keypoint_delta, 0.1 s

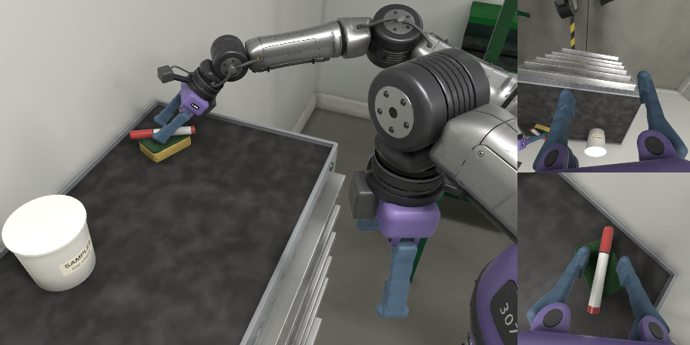R -205 585 786, -70 71 -10, -14 1 99, 45. L 132 414 311, 0 100 0, 2 0 -100, 100. Camera 1600, 0 67 74, 100 0 0

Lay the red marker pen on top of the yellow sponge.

R504481500506500460494500540 L500500500
